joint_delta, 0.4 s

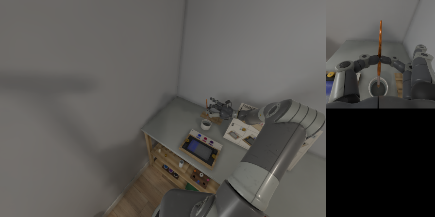R joints 40 50 11 88 45 88 -71, 713 -95 199, 48 83 -27, 87 -50 0, 0, tips 0 -15 158, 30 101 174, 0 8 160, -30 95 176. Torso joints 732. Base. Camera 22 166 807, 73 9 -68, 12 -99 0

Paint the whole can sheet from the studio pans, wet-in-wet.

R502555502488510480468499t500504498i500506496m500492495r500501500 B500500500
